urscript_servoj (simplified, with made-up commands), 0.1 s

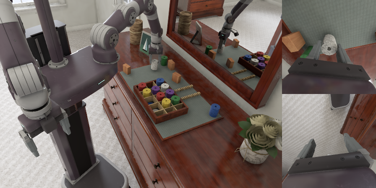R joints 16 -5 18 123 0 45 -16, 318 -261 361, 0 0 -100, 0 100 0, 94. L joints 96 70 1 80 0 29 33, 12 663 74, 0 1 -100, -77 -63 -1, 51. Torso joints 952. Base. Camera 761 -384 877, -48 58 -65, 76 65 2
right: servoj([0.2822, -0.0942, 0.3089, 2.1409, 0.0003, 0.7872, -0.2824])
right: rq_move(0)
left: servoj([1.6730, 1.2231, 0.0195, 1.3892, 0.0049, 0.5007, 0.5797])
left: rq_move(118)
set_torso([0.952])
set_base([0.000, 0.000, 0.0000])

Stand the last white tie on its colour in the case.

right: servoj([0.2855, -0.0930, 0.3093, 2.1402, 0.0013, 0.7865, -0.2863])
left: servoj([1.6710, 1.1037, 0.0164, 1.4689, 0.0046, 0.5459, 0.5822])
left: rq_move(144)
set_base([0.000, 0.000, -0.0002])
